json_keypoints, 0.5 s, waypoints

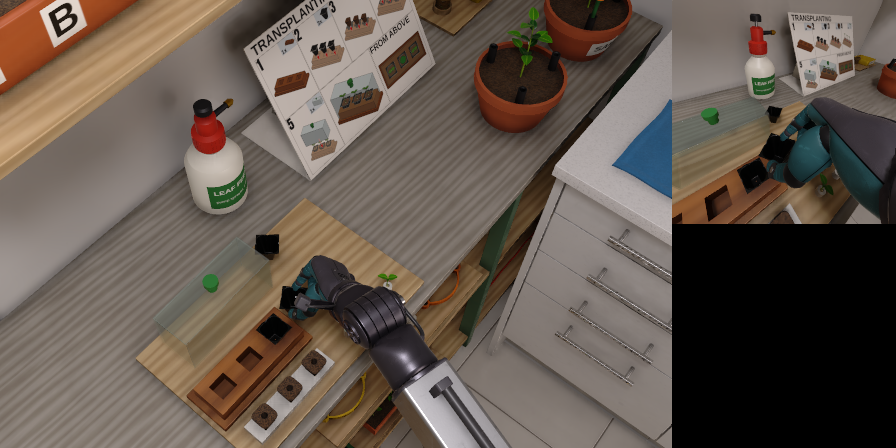R 772 -254 125, 48 28 -83, 50 -86 0, 17, tips 15 18 122, 15 67 123, 6 34 79, -8 30 71, -18 31 63. Base. Camera 392 208 1240, 30 -46 -84, -83 -55 0
{"arm": {"points": [714.9, -287.1, 225.3, 762.7, -237.4, 125.4, 781.5, -269.6, 125.3], "thumb": [15.2, 17.9, 121.8], "index": [15.4, 66.8, 122.7], "middle": [6.4, 33.7, 78.8], "ring": [-8.4, 29.7, 71.3], "little": [-17.6, 31.0, 63.3]}, "base": [0.0, 0.0, 0.000]}

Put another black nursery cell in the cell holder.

{"arm": {"points": [716.8, -203.9, 225.7, 780.1, -182.2, 125.4, 783.7, -204.2, 125.4], "thumb": [16.1, 24.6, 120.9], "index": [16.1, 61.2, 121.7], "middle": [6.4, 33.7, 76.8], "ring": [-8.3, 29.5, 67.7], "little": [-16.6, 31.0, 62.4]}, "base": [-0.1, 0.2, 0.000]}
